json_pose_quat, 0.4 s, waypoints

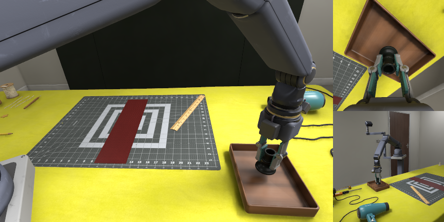R 658 -42 829, 0 0 -100, 9 -100 0, 26. Camera 283 -235 1192, 38 77 -51, 88 -48 -6
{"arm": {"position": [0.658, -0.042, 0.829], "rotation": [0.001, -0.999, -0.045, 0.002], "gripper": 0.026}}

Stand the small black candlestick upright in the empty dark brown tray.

{"arm": {"position": [0.661, -0.048, 0.800], "rotation": [-0.002, -0.999, -0.045, -0.001], "gripper": 0.000}}
